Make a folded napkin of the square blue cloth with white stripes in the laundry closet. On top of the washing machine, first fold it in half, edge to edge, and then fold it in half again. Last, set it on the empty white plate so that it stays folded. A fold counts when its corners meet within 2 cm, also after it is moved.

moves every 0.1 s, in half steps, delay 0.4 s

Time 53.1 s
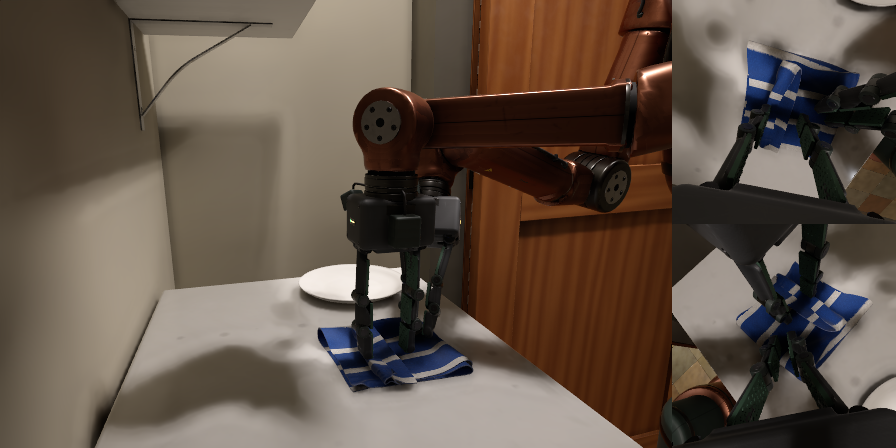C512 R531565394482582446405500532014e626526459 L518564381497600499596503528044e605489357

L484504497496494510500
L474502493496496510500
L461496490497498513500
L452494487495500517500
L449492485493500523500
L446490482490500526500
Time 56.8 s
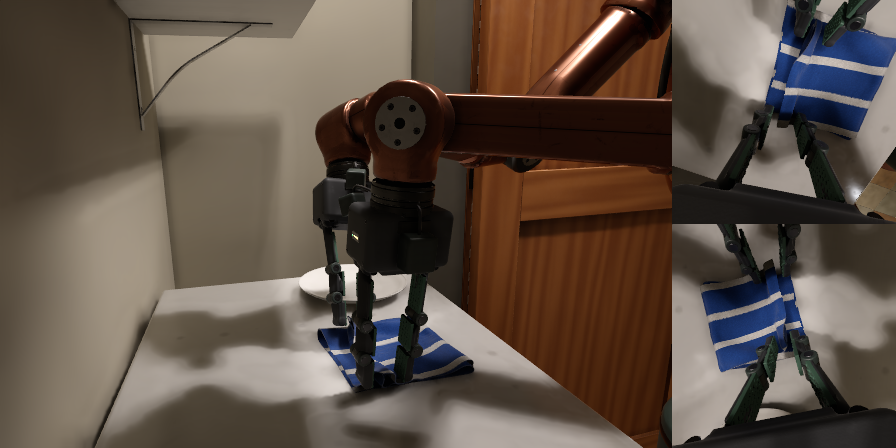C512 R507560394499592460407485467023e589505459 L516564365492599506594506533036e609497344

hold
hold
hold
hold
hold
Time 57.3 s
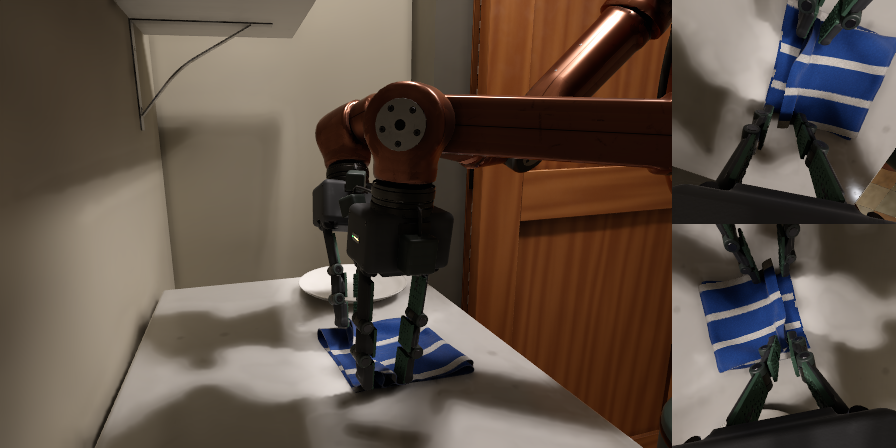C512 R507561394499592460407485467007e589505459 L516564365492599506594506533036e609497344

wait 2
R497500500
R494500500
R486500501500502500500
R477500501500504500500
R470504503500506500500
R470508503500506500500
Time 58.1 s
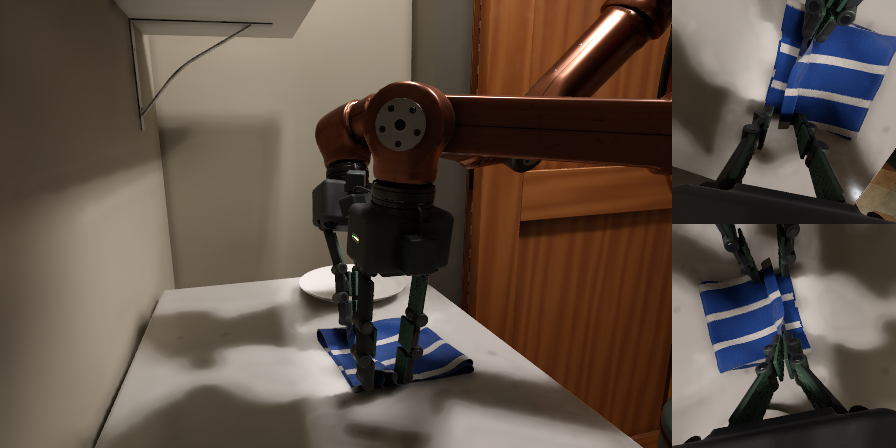C512 R507561394499592460407485467002e588504459 L516564365492599506594506533036e609497344

R478508504
hold
hold
hold
R500500500
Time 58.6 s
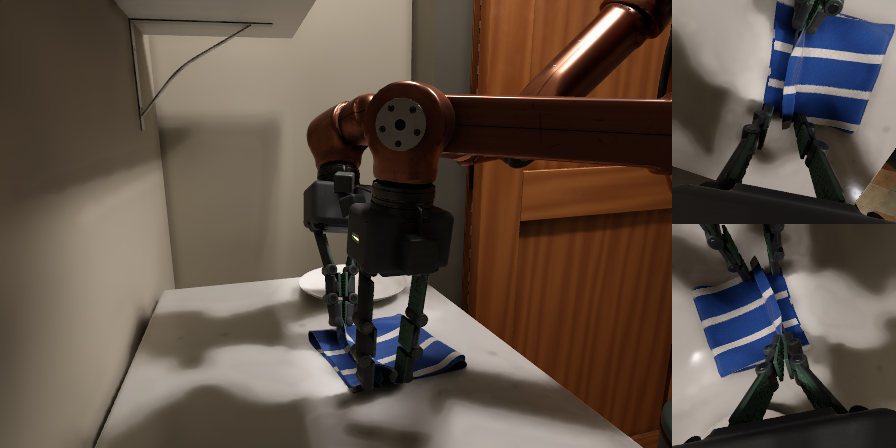C512 R503561395499592460406485470002e585501457 L516564364492599506594506533036e609497344

hold
L499500502498498499500
L496500507497490497500
L494500513494480495500
L491500516493474496500
L491500516493476496500
L495500512494482498500
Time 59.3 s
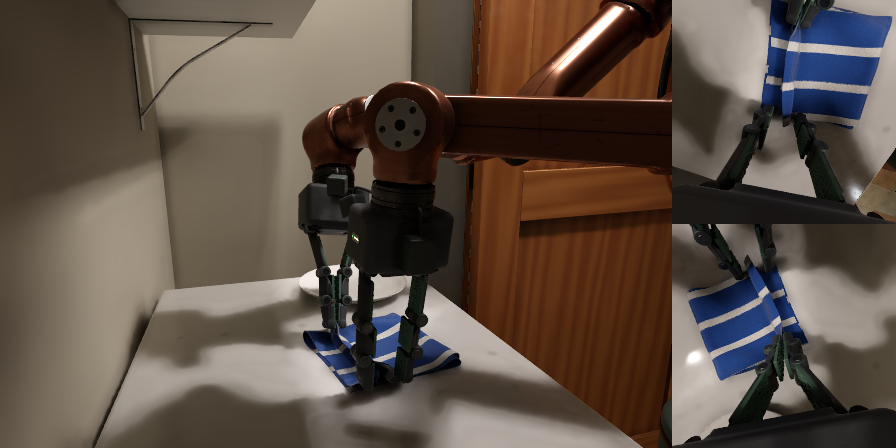C512 R501562395498592460406485470002e585501457 L516564365492599506594505534036e608496344

hold
hold
hold
hold
L497496500500500500490
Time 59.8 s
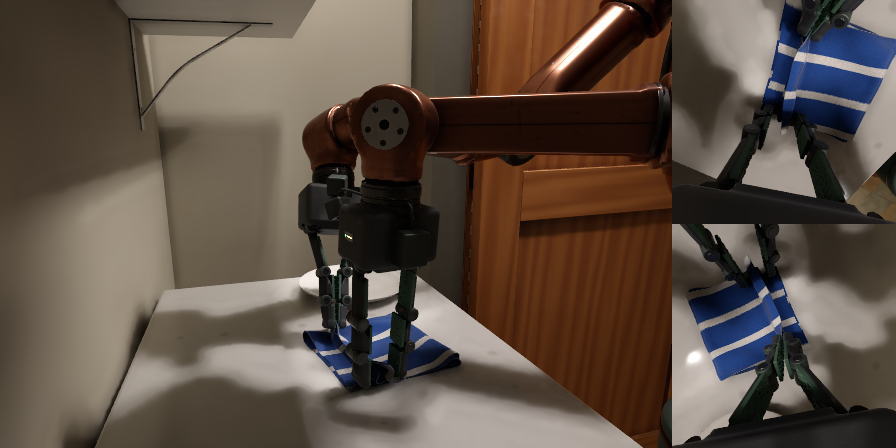C512 R501562395498592460406485470002e585501457 L515564367494600501589505546036e605491349

L496494499500500500490
L496492499500500500490
L497494497500500500471
L498498499
hold
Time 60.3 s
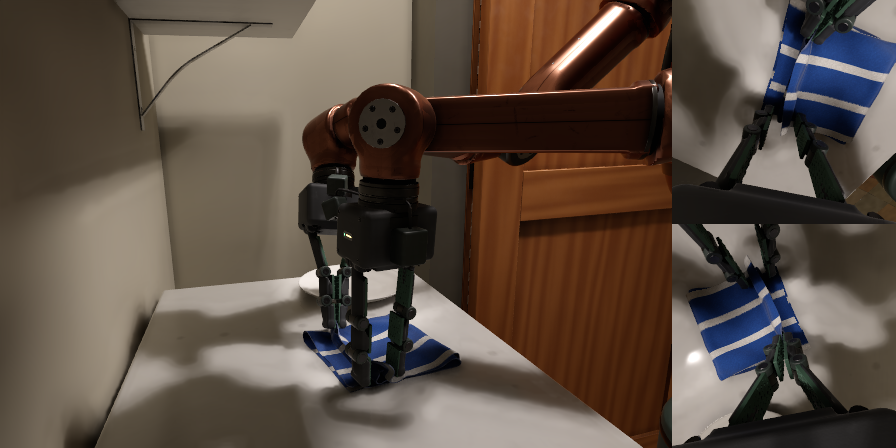C512 R501562395498592460406485470002e585501457 L514564367494600500588505547029e605491349

hold
hold
hold
hold
hold
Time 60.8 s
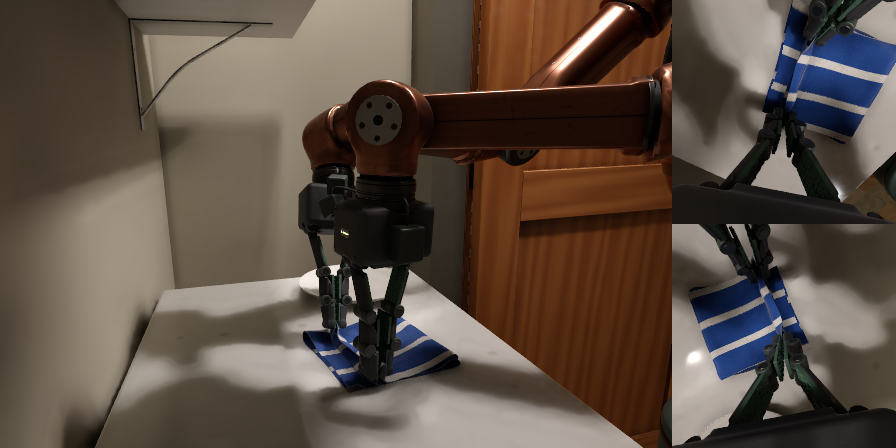C512 R501562395498592460406485470002e585501457 L514563367494600500588505547006e604490349

hold
R510480506499498502500 L512480508500502503500
R522460514495496503500 L525458514502502507500
R533438523492494503500 L538436523502504510500e550562483
R540424527489494504500 L548422527502502513500
R542416531489494504500 L551416529501502514500
R539418532490494505500 L547418528499500513500
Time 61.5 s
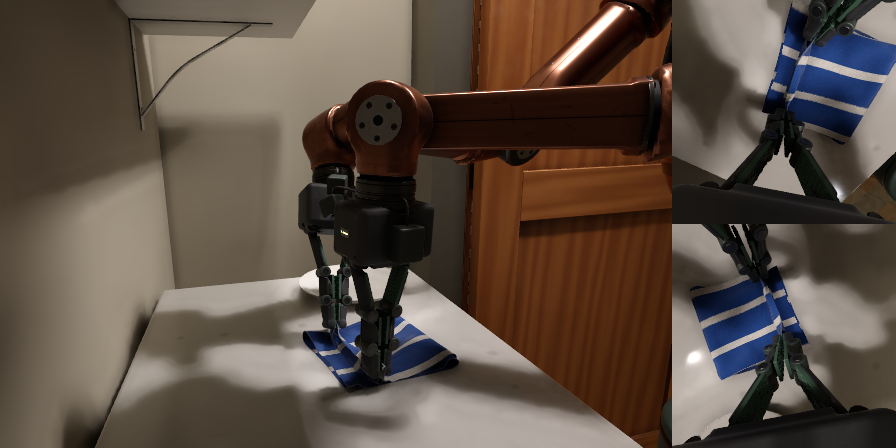C512 R502561395498592460406485470002e586502459 L514562368494600501588505547002e606493349

R530432526492494503500e521512534 L538432523499500513500
R517454520493492502500 L524454518499500510500
R493498505496492499500 L499498504502500504500
R471538491500494494500 L474538490503500497500
R455566479502496494500 L456566480502500494500
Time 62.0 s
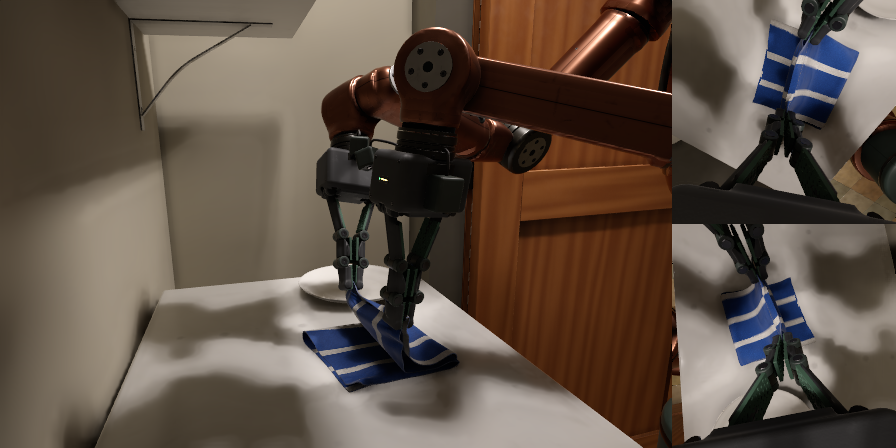C512 R509546401496589454408479468002e592507469 L523548373484599502588513546002e617504348

R450576475505498497500 L449576476500500494500
R452572476506500500500 L452572476498500496500
R458564479507500501500 L456564477
R461554481507500501500 L460552478497500500500
R468546482 L466544481497500500500
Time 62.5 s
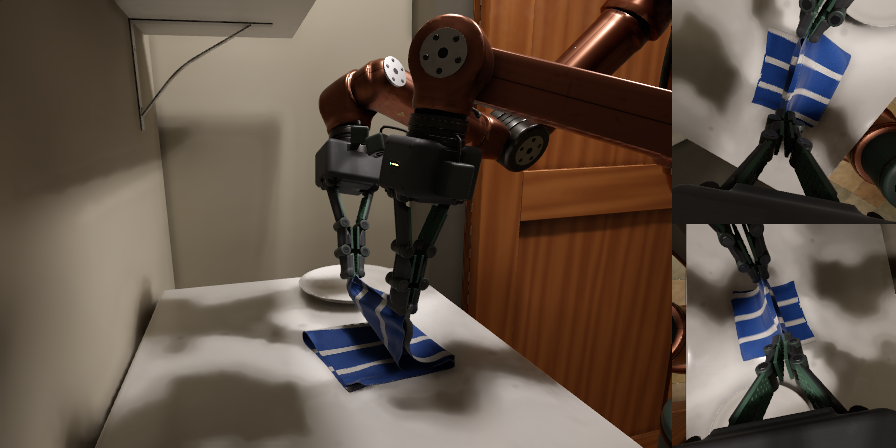C512 R506549401500588452409481464002e587503465 L521550373484599502588513546002e614502348

R475530489506500500500 L478530486
L488516492
hold
R500502500
hold
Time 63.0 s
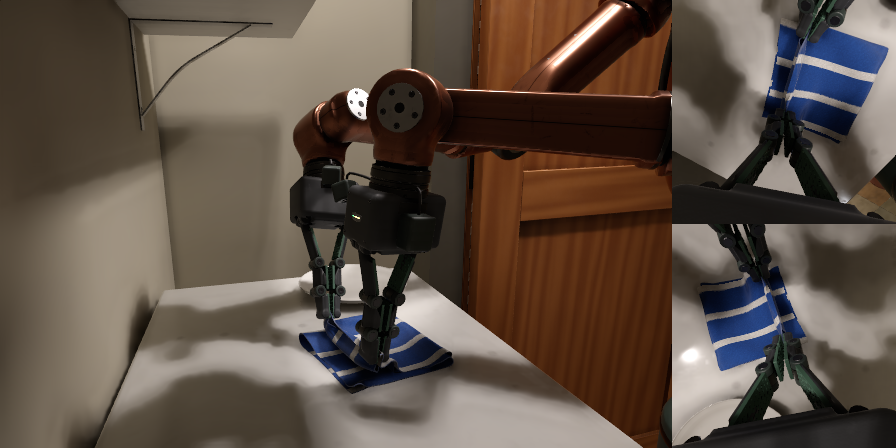C512 R498561397501590456409483463002e581497456 L512562369486599501588512546002e608495349

hold
R491496498500496500527 L494494495497496500527
R484490494500494500500 L487486491493492502500
R474488490500494503500 L478486486492492503500
R472492486500496506500 L472490481489496506500
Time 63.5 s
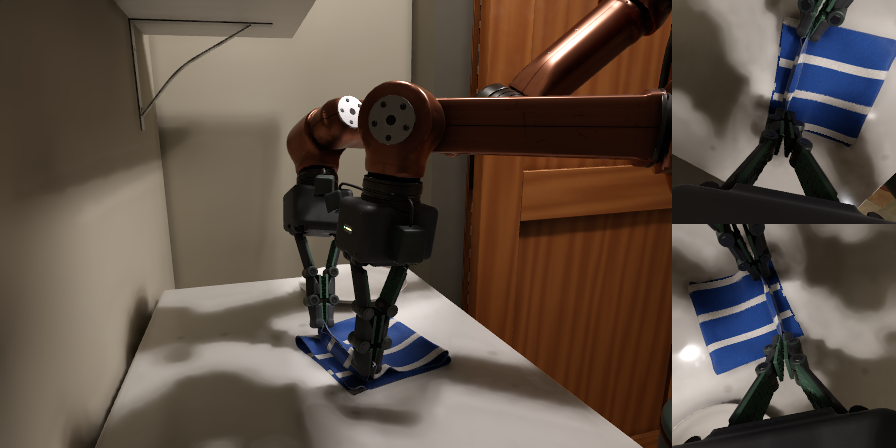C512 R497562396501590457409484463002e580496455 L511563368486599500588512546002e607494349

R472500486502500507500 L472498478489498506500
R478504489503500508500 L475506480488498508500
R481510491 L479510484491500508500
R487514494 L484514488493500508500
R491516495 L488510492
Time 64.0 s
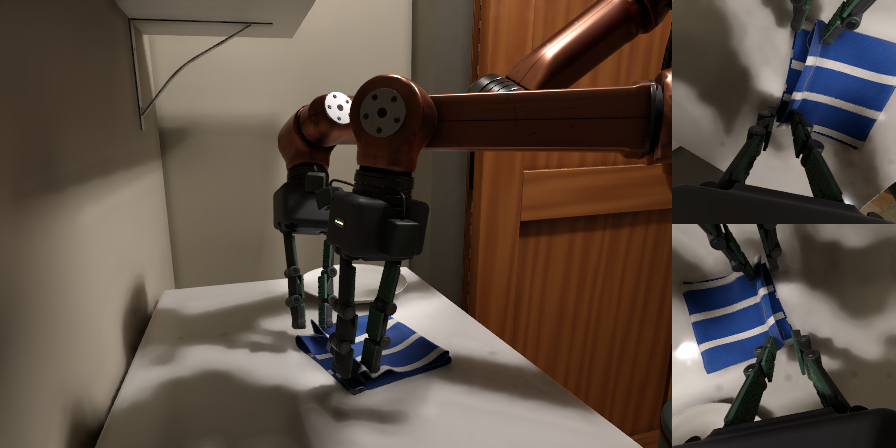C512 R493561394501590457410482460030e576491452 L507562365484599495586517548029e605491350

R494512495 L494508495
hold
L500502500
hold
hold
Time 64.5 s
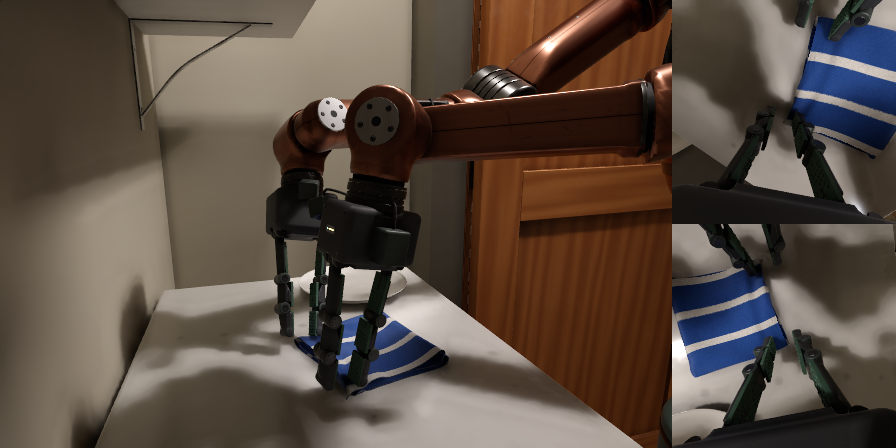C512 R490563393499591458410480460030e575488448 L504564363480597490585522547029e604489350

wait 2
R502502501 L500502500
R502504501 L500504500
hold
R500500500 L500500500
R500488500 L500488500
R503472500500502500500 L503472500
R510452504501514498500 L510452498503500497500e504510477
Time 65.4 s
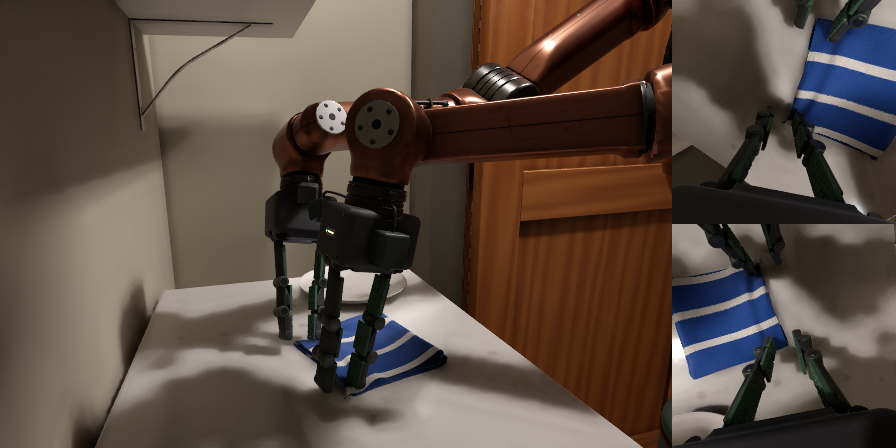C512 R490564393499591458410480460029e575488447 L504564363479597490585523547029e603489351

R522440509504526495500 L518438497508500494500
R531444514507538492500 L527440497512500489500
R538458517505544491500 L531452495515502486500
R539474519506546490500 L530466497515502486500
R539484519506548490500 L530474497515502486500
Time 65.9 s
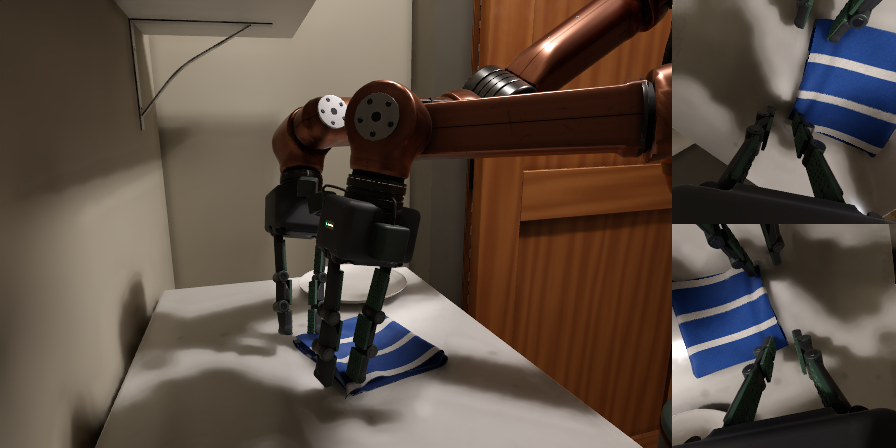C512 R490560393498591459409481463030e577491451 L504560363480598491585522548029e604490348

R539488519506548490500 L531482498515502486500
R539490519506548490500 L532486497515502486500
R539492519506548490500 L532490497515502486500
R538496517508548488500e539536489 L532492497515502486500
R539498516508548488500e539534486 L531494498515502486500
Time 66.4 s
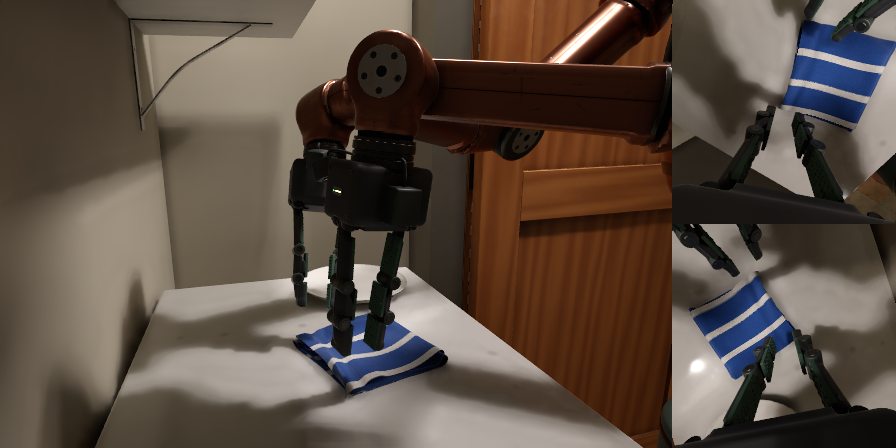C512 R497553396491593464401487490030e585501457 L510552363488599500587511548029e605492344

R539500516509548489500e537530485 L531496498515502486500
R541500517508546491500e536528486 L530498497516502485500
R539502519508546491500 L532498497515502483500
R539504519506548490500 L532500497515502486500
R539506519506548490500 L532500497515500486500
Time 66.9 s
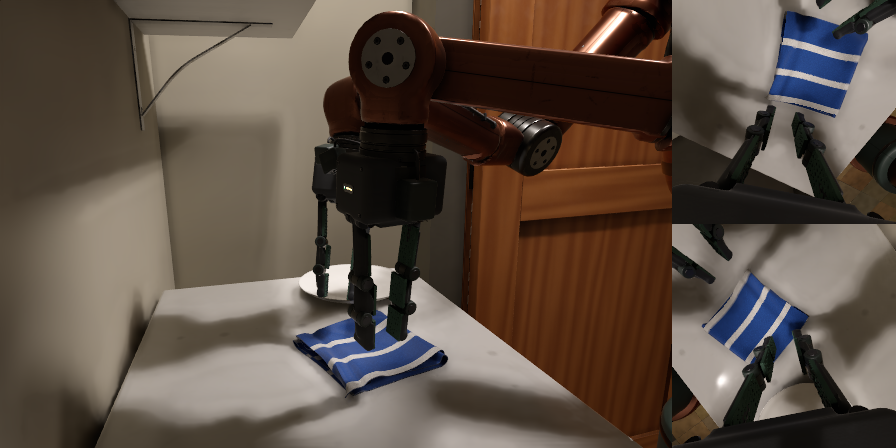C512 R505552400488595472403494522030e593508456 L516550362497599510588498548030e606493342

R539508519508548488500 L531502495515500486500
R541510517508546488500 L530502497515502486500
R536510516508544491500 L530506497513502488500
R532510515507538492500 L525506498512502489500
R523508510505526494500 L520504499
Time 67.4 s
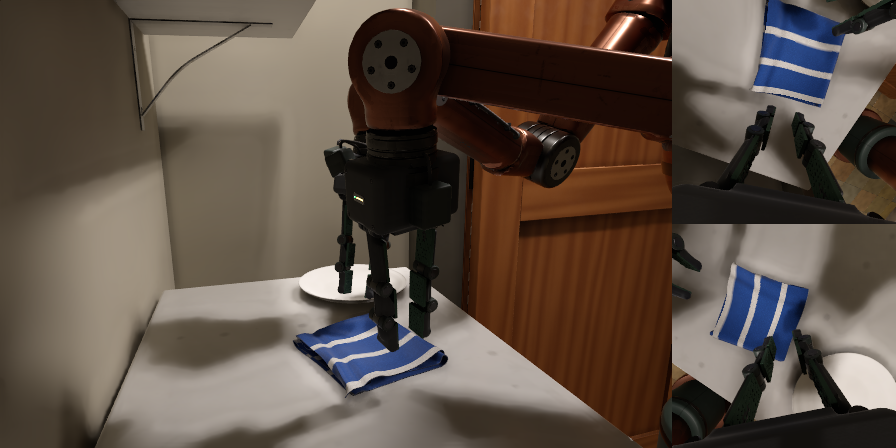C512 R512553403486597480414498551030e600513453 L522550361506598520588485546029e606494340

hold
R506502502501506498500 L506500500503500497500
hold
L500500500
hold
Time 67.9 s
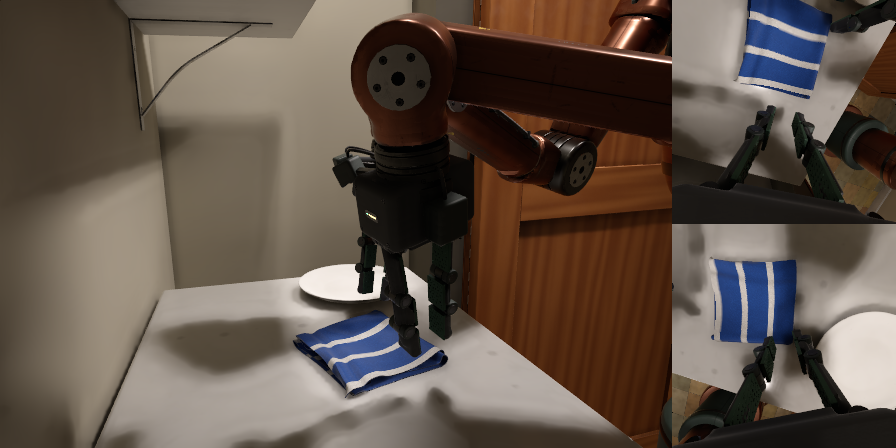C512 R519554406487598488430500571030e604516450 L527551361514595527587475544029e607495339

hold
R500518494500498500500
R497538492500496500500
R497554492
R498556493
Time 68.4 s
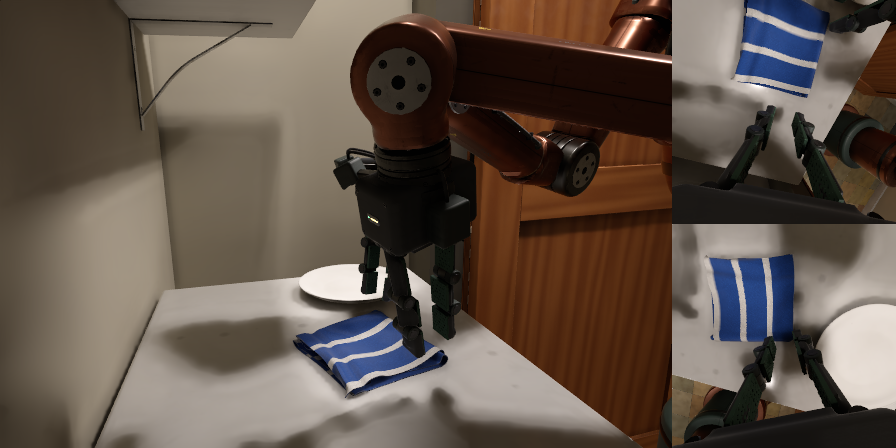C512 R519555406488599488431500573030e604516449 L527551361515595528586474543029e606494339

R500546497
R501534498
R502520501
hold
hold
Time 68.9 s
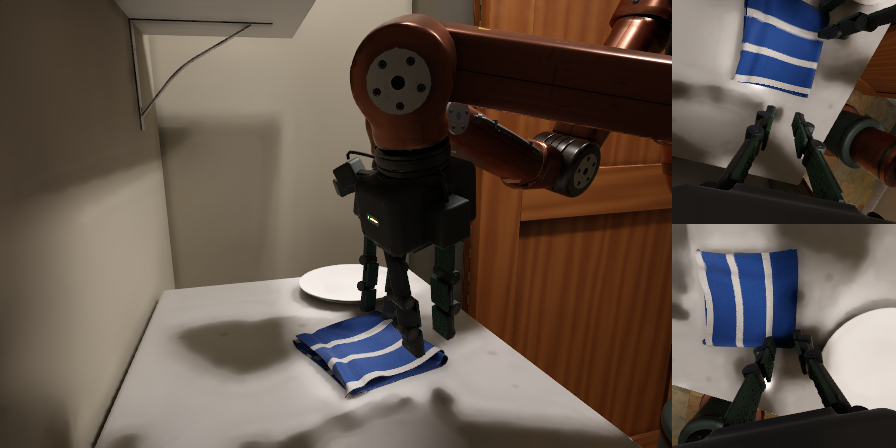C512 R518563405488599488430500571030e605516449 L527551361515595528586474543029e606494339

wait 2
R500508500500500500490
R500510500500500500490
R500512500500500500490
R502510501500500500490
R500510503501500498490
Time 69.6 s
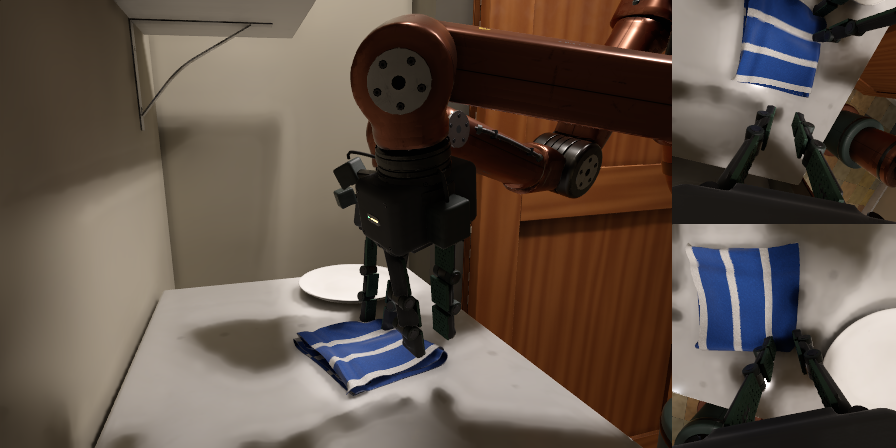C512 R518565405488598488430500571030e606517450 L527551361515595528586474543029e606494339

R500510503501500498491
R500508503501500498493
R502508504502500501495
hold
hold
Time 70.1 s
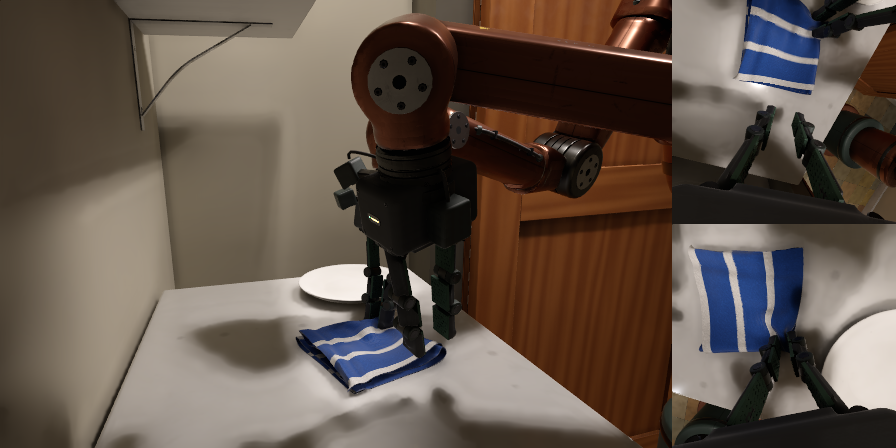C512 R518566405488598487430501571009e606517450 L527551361514595528586474543029e606494339

hold
R500508503501502498500
hold
hold
hold
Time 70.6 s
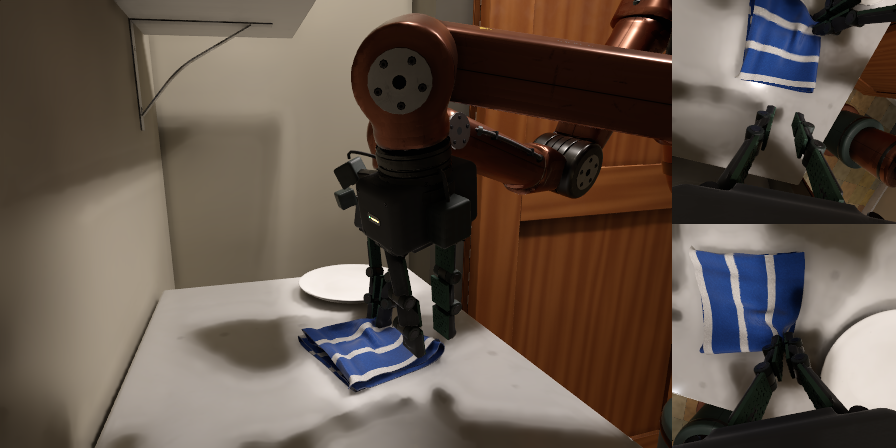C512 R518566405487598487429500571006e606517450 L527551361514595528586474543029e606494339

R498480511508496499500
R496454523517490499500
R490432542528484498500
R488424556535480496500
R484438579541478496500
R481458598545478494500
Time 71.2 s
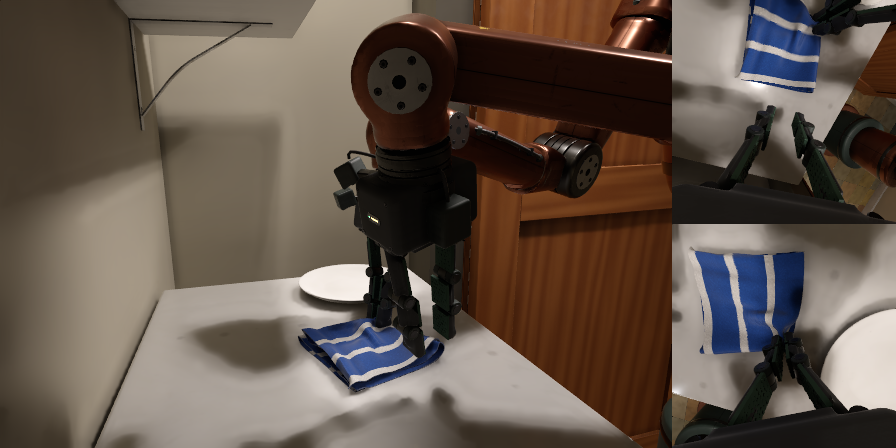C512 R518565406488599489429499571005e605516450 L527551361514595528586474543029e606494339

R477476613545478494500
R475484622543480493500
R475488625542480492500
R475492625539482492500
R475496625536484492500
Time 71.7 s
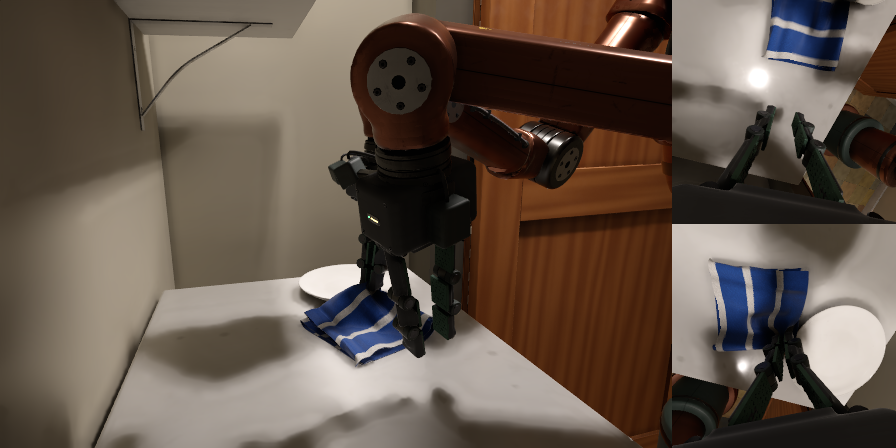C512 R516554419490599512420485559004e596510455 L527551361515595528586474543029e606494339

R477504623534484492500
R480518610529486494500
R482534596524490494500
R486544576518492495500
R490544560514494496500
